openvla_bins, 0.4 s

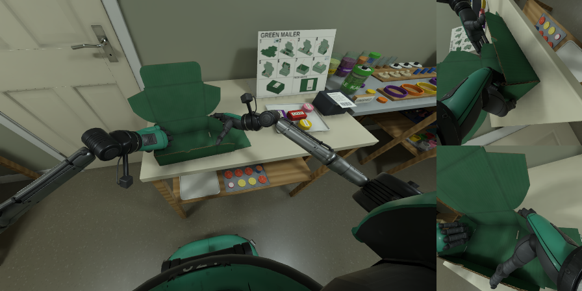R -26 -51 569, -79 57 24, -26 -65 71, 96, tips 20 -31 110, 19 130 107, 3 128 110, -12 123 111, -28 117 93. L -223 -1 552, -29 7 96, -92 25 -29, 16, tips 15 -33 122, 21 -63 124, 4 -65 123, -12 -65 121, -27 -67 109. Base. Head -11 45. Camera 477, 3 -61 -79

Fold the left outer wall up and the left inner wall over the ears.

128 127 127 125 129 128 255 128 128 128 128 128 128 128 128 128 128 128 128 128 128 128 128 127 129 130 127 127 67 128 134 130 128 125 129 128 126 129 128 128 128 128 128 128 128 128 128 128 128
